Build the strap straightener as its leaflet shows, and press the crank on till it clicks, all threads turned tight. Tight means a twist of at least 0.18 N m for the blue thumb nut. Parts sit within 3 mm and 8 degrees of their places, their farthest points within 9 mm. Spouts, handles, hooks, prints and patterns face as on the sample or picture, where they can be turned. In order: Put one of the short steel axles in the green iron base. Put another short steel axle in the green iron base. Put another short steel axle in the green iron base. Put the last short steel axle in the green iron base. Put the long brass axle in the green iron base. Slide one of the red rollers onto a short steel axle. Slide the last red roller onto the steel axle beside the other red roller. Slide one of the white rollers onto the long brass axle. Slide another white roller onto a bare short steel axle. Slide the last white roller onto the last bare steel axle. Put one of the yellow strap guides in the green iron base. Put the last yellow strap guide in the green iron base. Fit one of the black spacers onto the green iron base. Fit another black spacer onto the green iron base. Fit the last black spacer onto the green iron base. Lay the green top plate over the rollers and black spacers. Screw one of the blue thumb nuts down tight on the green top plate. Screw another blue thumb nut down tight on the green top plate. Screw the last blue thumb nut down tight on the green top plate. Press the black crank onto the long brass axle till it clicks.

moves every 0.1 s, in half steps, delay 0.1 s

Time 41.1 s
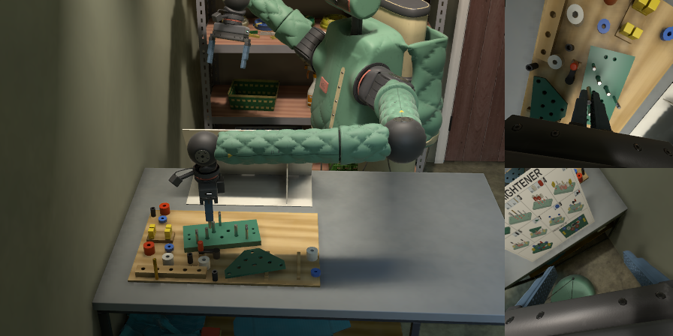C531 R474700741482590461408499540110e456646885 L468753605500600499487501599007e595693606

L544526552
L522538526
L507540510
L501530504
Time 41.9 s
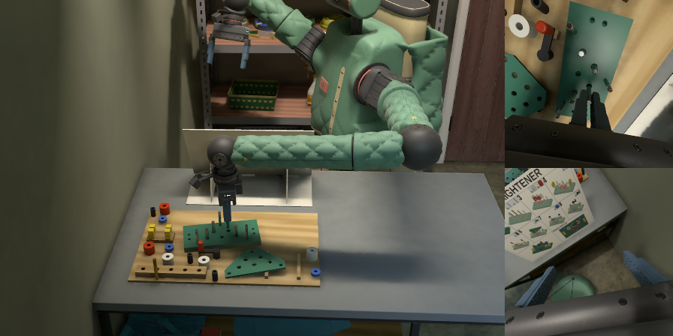C531 R474700741482590461408499540110e456646885 L478763616500600500487500599007e603698604

hold
L500502503
L500506503
L500514503
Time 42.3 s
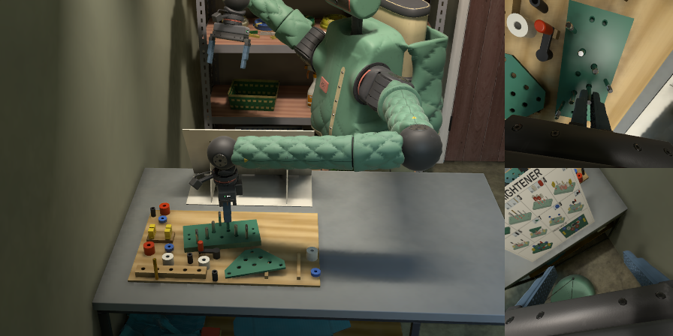C531 R474700741482590461408499540110e456646885 L478764616501600500487500599007e603698604

L501516502
L501512502e488500501
L501504502500500503500
L500502503
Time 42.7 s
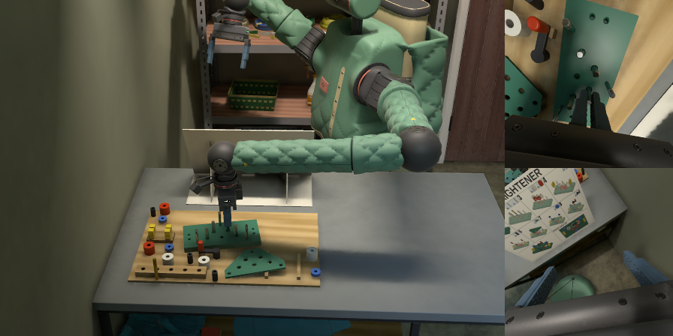C531 R474700741482590461408499540110e456646885 L478767616500600500487500599007e603699604

L501506502
hold
L501500502
hold
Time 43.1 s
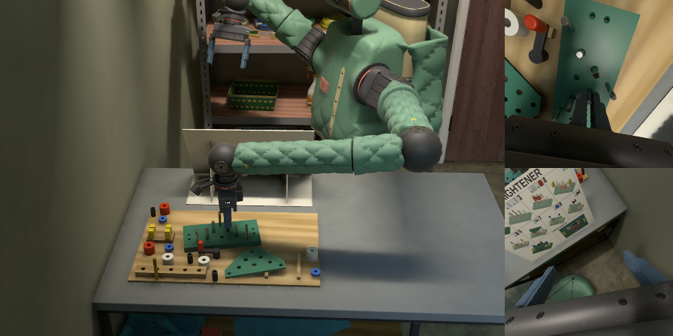C531 R474700741482590461408499540110e456646885 L478769616500600500487500599007e603699603

hold
L500498503500500500510
L500498503500500500508
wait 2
L501482502
L502458503
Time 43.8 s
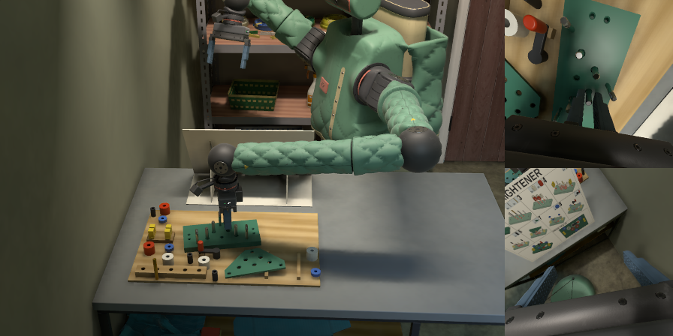C531 R474700741482590461408499540110e456646885 L477769616500600500487500599015e603699603

L496444498
L488444491
L468458471500500500510e456478508
L444472445
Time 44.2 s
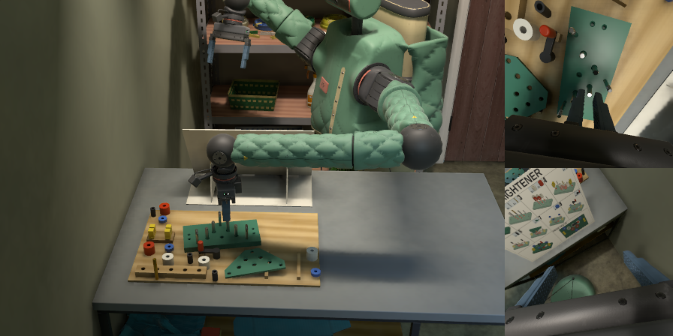C531 R474700741482590461408499540110e456646885 L476760615500600500487500599015e603697604

L426482425
L420492420
L419492418e399500518
L417490420e394496525
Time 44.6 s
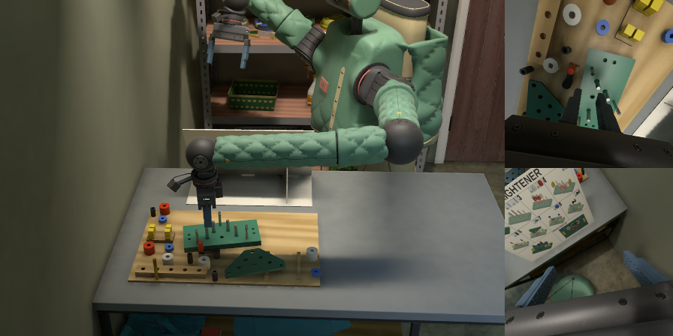C531 R474700741482590461408499540110e456646885 L463756601500600501487499599025e589695606

L420490420e390506527
L417490420e380514533
L420494420e376520538
L425494426e375524543
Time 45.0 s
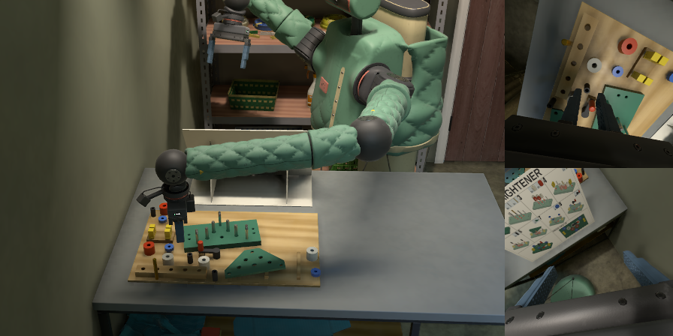C531 R474700741482590461408499540110e456646885 L443755581500600501487499599025e564695613

L443500440e391526541
L465504464e421526532
L484506482
L495506494
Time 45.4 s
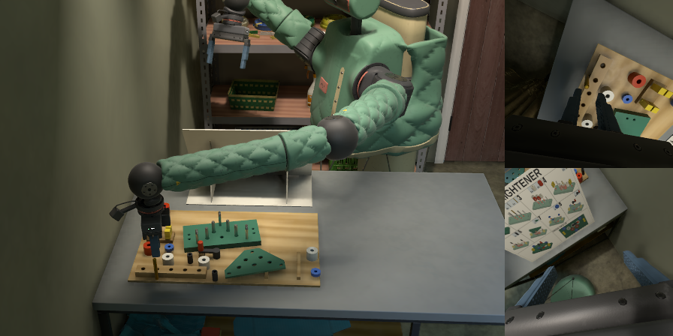C531 R474700741482590461408499540110e456646885 L433756571500600501487499599025e552697618

hold
hold
hold
hold
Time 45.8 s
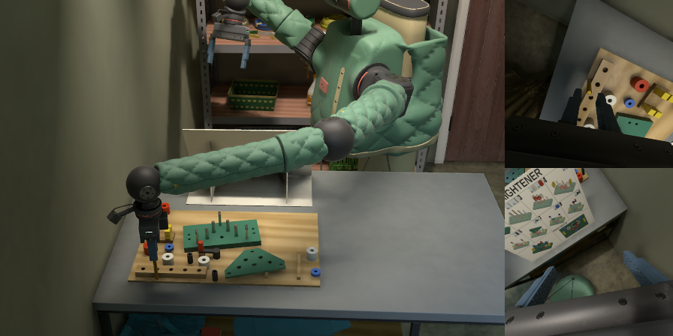C531 R474700741482590461408499540110e456646885 L432757570500600500487500599025e551699618

hold
L502514503
L502530503
L502534503
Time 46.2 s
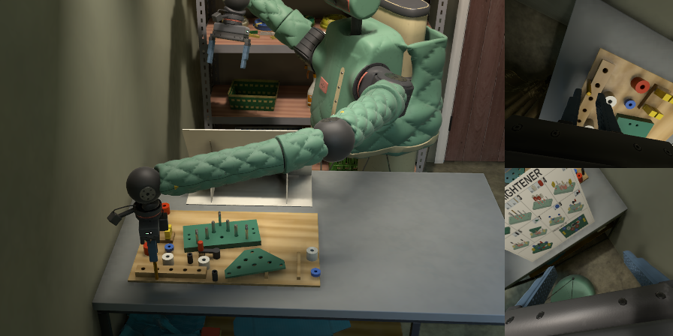C531 R474700741482590461408499540110e456646885 L432759570500600500487500599025e551699618

L500522503
L501512504
L501504504
hold
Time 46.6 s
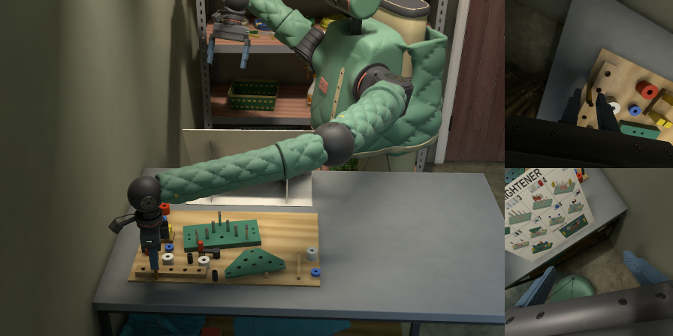C531 R474700741482590461408499540110e456646885 L432765570500600500487500599025e551702617

hold
L502496503499500498475
hold
hold
hold
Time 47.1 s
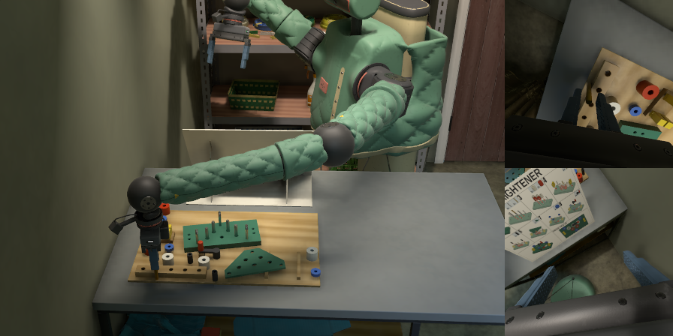C531 R474700741482590461408499540110e456646885 L432765570500600500487500599017e551702617

hold
hold
L501492502
L502472503
L505446506e484486512
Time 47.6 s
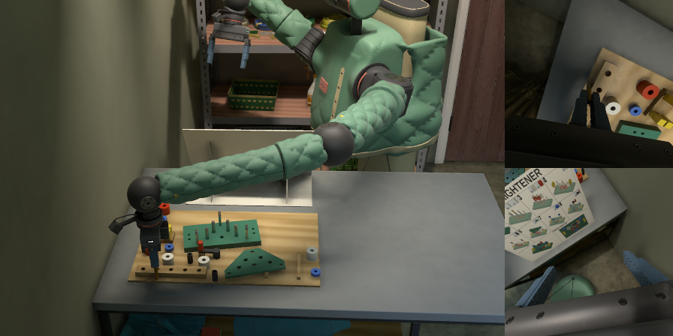C531 R474700741482590461408499540110e456646885 L432763570500600500487500599007e551702617

L521422522e507470502
L540414540e537462492
L560420557e561464482
L570436567e574470479
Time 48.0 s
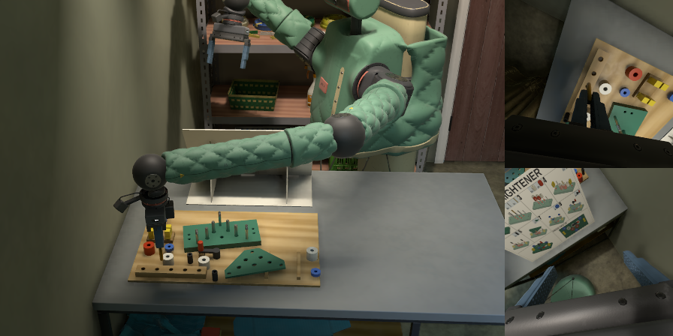C531 R474700741482590461408499540110e456645885 L439748577500600499487501599007e562692615

L578452571e578480477
L582460576e582486479
L582468579e578492481
L584472582e575498484
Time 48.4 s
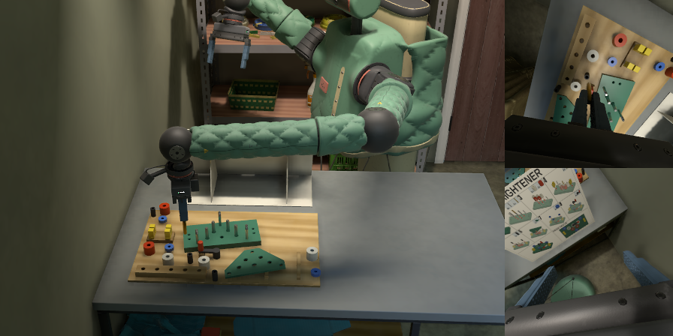C531 R474700741482590461408499540110e456646885 L455740592500600499487501599007e582688609

L584482582e574502485
L582500576e568510487
L562528559e546520488
L540556540e524528489
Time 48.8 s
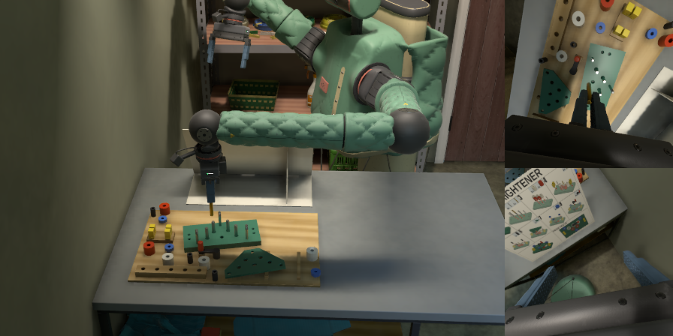C531 R474700741482590461408499540110e456646885 L470739605500600499487501599007e595688607

L518576521e506532491
L506580508e495530494
L502562503e489524496
L502534503e490516497
